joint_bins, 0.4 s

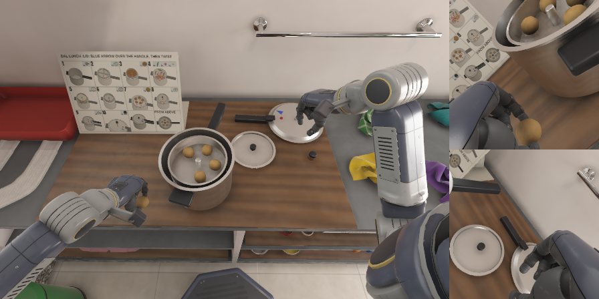R joints 60 43 -46 114 47 -100 -1, 457 -282 255, 0 0 -100, 97 26 0, 14, tips 15 26 125, 15 67 125, 7 44 74, -10 40 66, -21 39 60. L joints 91 53 -119 124 26 -57 30, 376 187 104, 2 -1 -100, -95 32 -2, 16, tips 15 -25 124, 15 -68 125, 7 -43 66, -10 -40 58, -21 -40 53. Torso joints 643. Base. Head -9 54. Camera 104 -11 694, 57 -9 -81, -15 -99 0

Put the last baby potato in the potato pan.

128 128 128 128 128 128 128 38 128 128 128 128 128 128 128 128 128 128 128 128 128 128 128 126 130 132 131 131 124 128 2 128 128 128 128 128 128 128 128 127 127 127 127 128 127 127 128 128 128 128 128 128
